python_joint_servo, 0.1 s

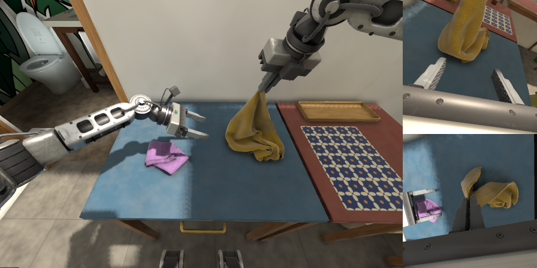R joints 104 50 -95 106 -88 76 55, 488 -175 381, 29 16 -94, 6 -99 -15, 4. L joints 53 35 -69 85 -62 46 -61, 473 -6 234, 2 -90 -44, -99 -8 12, 82. Torso joints 436. Base. Head 0 50. Camera 117 0 621, 64 0 -77, 0 -100 0
right.servo_j([1.820, 0.867, -1.650, 1.845, -1.537, 1.334, 0.956])
right.gripper.move(0.004)
left.servo_j([0.925, 0.604, -1.208, 1.488, -1.085, 0.805, -1.071])
left.gripper.move(0.082)
torso.move(0.436)
base.move(0.000, 0.000, 0.000)
head.move(0.001, 0.872)

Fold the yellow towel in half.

right.servo_j([1.907, 0.844, -1.578, 1.863, -1.477, 1.411, 1.033])
right.gripper.move(0.001)
left.servo_j([0.823, 0.528, -1.113, 1.375, -0.994, 0.850, -1.350])
head.move(0.000, 0.871)
